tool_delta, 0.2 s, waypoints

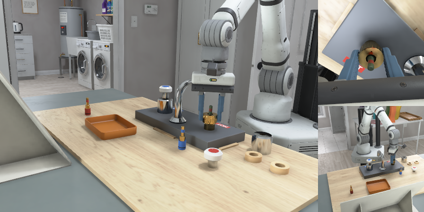R 149 238 805, 0 100 1, -99 0 13, 39. Camera 1117, 1 26 97, 100 -3 0

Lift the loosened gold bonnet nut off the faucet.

R500500498501501470462
